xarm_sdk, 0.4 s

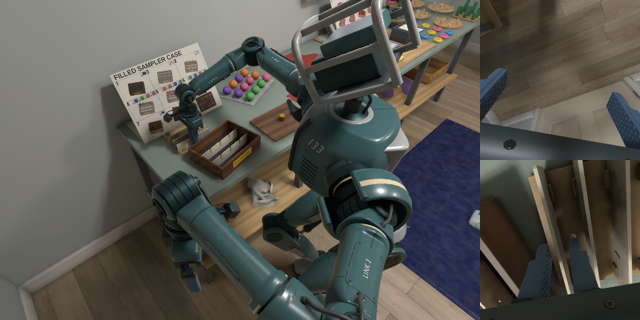R 478 -371 43, 0 1 -100, 59 -81 0, 20. L 409 274 268, 0 0 -100, 0 100 0, 110. Base. Camera 314 570 842, -2 -70 -71, -100 6 -4
right.set_servo_cartesian([478.5, -371.2, 43.3, -179.8, -0.2, 36.2])
right.set_gripper_position(156)
left.set_servo_cartesian([408.6, 273.7, 268.3, -179.7, -0.1, -180.0])
left.set_gripper_position(850)
base.move(0.0, 0.0, 0.0)

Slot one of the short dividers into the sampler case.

right.set_servo_cartesian([478.5, -371.1, 42.7, -179.8, -0.3, 36.2])
right.set_gripper_position(1)
left.set_servo_cartesian([408.4, 273.8, 268.1, -179.8, -0.2, -180.0])
base.move(-0.2, -0.1, 0.0)
